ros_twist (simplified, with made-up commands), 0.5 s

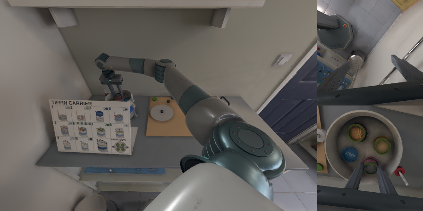R 775 -294 1004, 13 -14 -98, 71 71 0, 39. L 199 555 1193, 0 0 -100, 0 100 0, 128. Base. Head -45 41. Camera 114 -58 1462, 53 -53 -66, -70 -71 0

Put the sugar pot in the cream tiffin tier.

right_twist: {linear: {x: 0.001, y: 0.000, z: -0.002}, angular: {x: 0.00, y: 0.00, z: 0.00}}
right_gripper: {position: 0.049}
left_twist: {linear: {x: 0.000, y: 0.000, z: 0.000}, angular: {x: 0.00, y: 0.00, z: 0.00}}
left_gripper: {position: 0.128}
cmd_vel: {linear: {x: 0.000, y: 0.000}, angular: {z: 0.000}}
head: {pan: 0.00, tilt: 0.00}
